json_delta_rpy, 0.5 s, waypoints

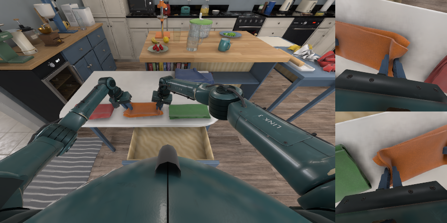R 595 57 821, 10 25 -96, 0 97 25, 9. L 591 243 819, 11 -25 -96, 1 97 -25, 14. Base. Head 0 49. Camera 106 0 1340, 66 0 -75, 0 -100 0

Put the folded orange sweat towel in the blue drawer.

{"right": {"position": {"x": -3.8, "y": -2.8, "z": 7.6}, "rotation": {"roll": -0.6, "pitch": 0.4, "yaw": 0.0}, "grip": 0.04}, "left": {"position": {"x": -2.3, "y": 1.0, "z": 10.7}, "rotation": {"roll": 0.3, "pitch": 0.2, "yaw": 0.0}, "grip": 0.06}, "base": {"forward": 0.1, "left": 0.2, "turn_left": 0.0}}
